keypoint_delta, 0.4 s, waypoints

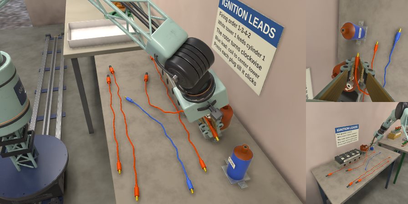R 200 581 557, 35 90 26, -89 41 -22, 14. Camera 712, 0 64 77, 100 0 0

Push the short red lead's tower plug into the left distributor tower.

R467484503520463542546455563
